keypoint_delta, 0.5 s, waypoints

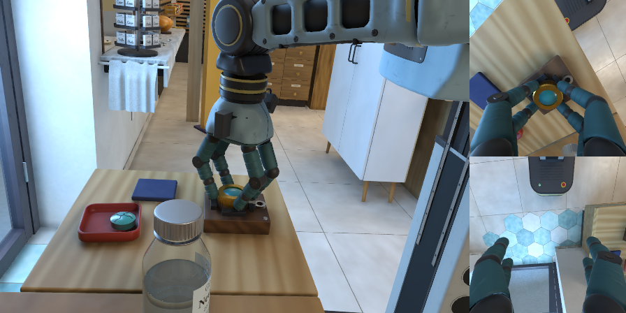R 38 116 814, 0 100 0, -1 0 -100, 112, tips 19 -66 131, 19 66 131, -19 66 131, -19 -66 131. L 19 254 486, 0 100 1, 83 0 -55, 26, tips 19 21 130, 19 -21 130, -19 -21 131, -19 22 131. Base. Camera 299, 3 38 92, 100 -8 0

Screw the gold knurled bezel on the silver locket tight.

R500500500 L500500500507500496493500502t500505500i500495500m500495500r500505500 B500500500
